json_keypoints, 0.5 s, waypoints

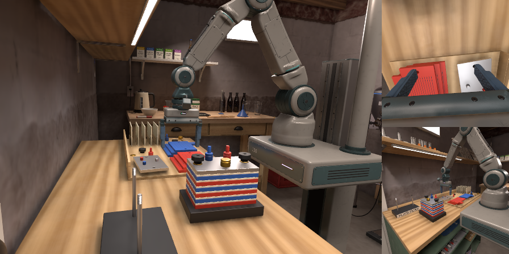R 486 -25 981, 1 1 -100, 100 0 1, 110. Base. Camera 680 756 1180, -28 -95 -17, -96 27 4
{"arm": {"points": [484.8, -26.1, 1101.5, 420.9, -25.6, 980.9, 550.9, -25.0, 982.1]}, "base": [0.0, 0.0, 0.000]}

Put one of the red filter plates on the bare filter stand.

{"arm": {"points": [401.2, -122.7, 1067.2, 336.5, -123.7, 947.1, 466.5, -121.9, 947.3]}, "base": [0.2, 0.0, 0.000]}
